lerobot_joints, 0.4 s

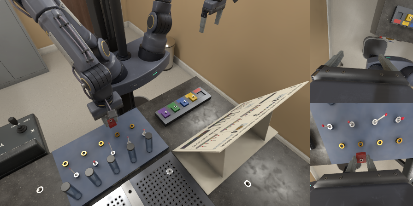R joints 39 9 26 119 -31 52 13, 349 -326 82, 0 -1 -100, -12 -99 0, 29. L joints -13 -10 -11 109 -22 82 5, 311 301 239, 0 0 -100, 0 -100 0, 110. Torso joints 495. Base. Camera 762 -464 664, -48 43 -77, 67 74 0
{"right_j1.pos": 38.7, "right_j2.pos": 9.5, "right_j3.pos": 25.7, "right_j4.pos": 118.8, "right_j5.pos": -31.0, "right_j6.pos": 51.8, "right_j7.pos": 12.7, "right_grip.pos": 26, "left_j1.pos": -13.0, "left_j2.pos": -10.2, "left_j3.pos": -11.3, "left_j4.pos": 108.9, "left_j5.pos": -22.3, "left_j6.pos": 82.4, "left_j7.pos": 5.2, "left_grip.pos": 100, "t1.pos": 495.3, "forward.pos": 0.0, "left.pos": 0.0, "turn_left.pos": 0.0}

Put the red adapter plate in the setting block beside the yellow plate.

{"right_j1.pos": 24.3, "right_j2.pos": 16.7, "right_j3.pos": 30.8, "right_j4.pos": 118.1, "right_j5.pos": -35.5, "right_j6.pos": 55.0, "right_j7.pos": 35.2, "right_grip.pos": 0, "left_j1.pos": -13.0, "left_j2.pos": -10.1, "left_j3.pos": -11.3, "left_j4.pos": 108.9, "left_j5.pos": -22.3, "left_j6.pos": 82.4, "left_j7.pos": 5.1, "left_grip.pos": 100, "t1.pos": 495.5, "forward.pos": 0.0, "left.pos": 0.0, "turn_left.pos": 0.0}
